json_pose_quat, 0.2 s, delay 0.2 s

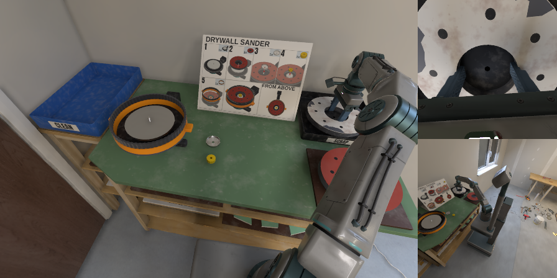R 697 -268 35, 0 1 -100, 100 9 0, 74. Base. Head 8 48. Camera 2 161 592, 66 9 -75, 14 -99 0
{"arm": {"position": [0.697, -0.268, 0.035], "rotation": [0.002, -0.674, -0.739, -0.003], "gripper": 0.074}, "base": [0.000, 0.000, 0.000], "head": [0.140, 0.844]}

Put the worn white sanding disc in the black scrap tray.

{"arm": {"position": [0.697, -0.268, 0.018], "rotation": [0.000, -0.674, -0.738, -0.004], "gripper": 0.090}}
